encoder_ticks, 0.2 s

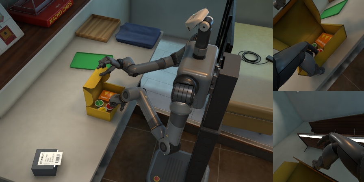R joints 22 29 -42 105 24 15 13, 582 62 1161, 56 79 -24, 14 19 97, 33, tips 16 13 122, 27 82 125, 6 44 75, -13 40 67. L joints -3 23 -35 127 -1 -76 28, 458 105 935, 2 0 -100, -97 25 -2, 24, tips 17 -18 124, 26 -74 125, 6 -43 74, -13 -41 67. Torso joints 753. Base. Camera -14 1153 2205, 23 -68 -70, -94 -34 2
2295,2381,1565,3247,2324,2213,2200,33,16,13,122,27,82,125,6,44,75,-13,40,67,2010,2311,1647,3488,2042,1187,2366,24,17,-18,124,26,-74,125,6,-43,74,-13,-41,67,753,0,0,2048

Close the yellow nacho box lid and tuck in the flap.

2274,2341,1586,3261,2300,2077,2178,37,17,10,122,27,82,125,6,43,76,-13,40,66,2011,2311,1647,3474,2052,1191,2365,24,17,-18,124,26,-74,125,6,-44,79,-13,-41,67,752,0,0,2048
